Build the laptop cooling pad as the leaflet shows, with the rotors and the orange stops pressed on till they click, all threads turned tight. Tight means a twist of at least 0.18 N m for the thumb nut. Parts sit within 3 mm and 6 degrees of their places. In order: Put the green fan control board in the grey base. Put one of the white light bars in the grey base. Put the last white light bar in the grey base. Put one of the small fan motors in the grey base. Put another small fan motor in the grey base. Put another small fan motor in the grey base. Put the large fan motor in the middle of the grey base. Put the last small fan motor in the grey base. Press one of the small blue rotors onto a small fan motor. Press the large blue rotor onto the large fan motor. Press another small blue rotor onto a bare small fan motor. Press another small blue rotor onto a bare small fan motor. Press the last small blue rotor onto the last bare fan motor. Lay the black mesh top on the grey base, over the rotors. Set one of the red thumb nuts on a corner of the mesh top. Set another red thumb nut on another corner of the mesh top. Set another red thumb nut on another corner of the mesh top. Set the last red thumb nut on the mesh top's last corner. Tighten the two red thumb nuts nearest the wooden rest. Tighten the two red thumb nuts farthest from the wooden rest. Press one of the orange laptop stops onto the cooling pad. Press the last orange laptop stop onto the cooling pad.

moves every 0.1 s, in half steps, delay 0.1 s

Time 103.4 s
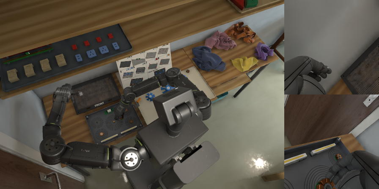C562 R474818377501600499431500427028t512518604i520559605m505559605r492535547l482535543e556756417 L406768392500600500533500406081t513510603i518411604m503410605r489410602l476412586e419707296

R459556487
R488542496
R500524500501502502500
hold
hold
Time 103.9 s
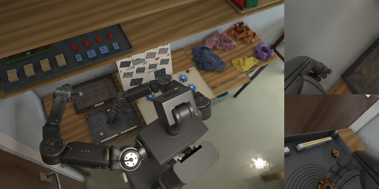C562 R464828374500600500430500428028t512518604i520559605m505559605r492535547l482535543e547762409 L406767392500600500533500406081t513510603i518411604m503410605r489410602l476412586e419707296

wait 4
R504498499
hold
hold
R504500499
R504502499
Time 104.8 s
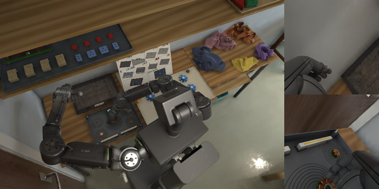C562 R464828374500600500430500429028t512518604i520559605m505559605r492535547l482535543e547762409 L406767392500600500533500406081t513510603i518411604m503410605r489410602l476412586e419707296

R504504499
hold
R504506499
R502512499
R503518501
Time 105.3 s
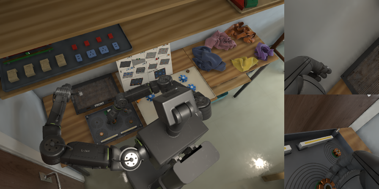C562 R464829373500600500430500429028t512518604i520559605m505559605r492535547l482535543e547763409 L406767392500600500533500406081t513510603i518411604m503410605r489410602l476412586e419707296

R503518501
R504516501
R504512499
hold
R502502499
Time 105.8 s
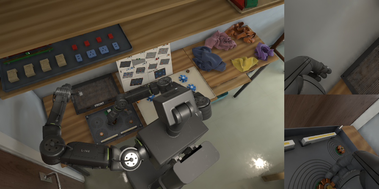C562 R464833374500600500430500429028t512518604i520559605m505559605r492535547l482535543e547765407 L406767392500600500533500406081t513510603i518411604m503410605r489410602l476412586e419707296

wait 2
Rt500506499i500497499m500497499r500501499
Rt500502500i500499500m500499500r500501500
Rt500499500i500501500m500501500r500499500
Rt500499500i500502500m500502500r500499500
Rt500498500i500502500m500502500
Rt500498500i500503500m500503500
Rt500495500i500506500m500505500r500500501l500500501
Rt500496500m500505500r500499503l500500502
Rl500499503
